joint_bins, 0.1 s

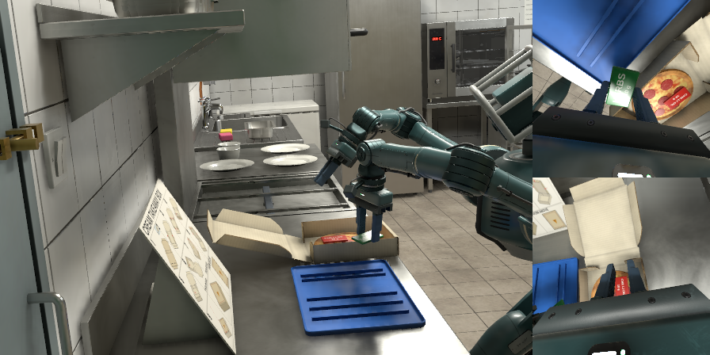R joints 129 47 -103 106 -94 72 59, 538 -180 179, 66 9 -74, 7 -100 -5, 22. L joints 121 22 -103 93 -63 81 97, 452 33 84, 6 -11 -99, 49 -86 13, 43. Torso joints 248. Base. Camera 755 1552 575, -4 -98 -21, -100 5 -7

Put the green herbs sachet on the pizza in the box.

128 128 128 129 128 128 128 51 128 128 128 128 128 128 128 97 128 127 115 128
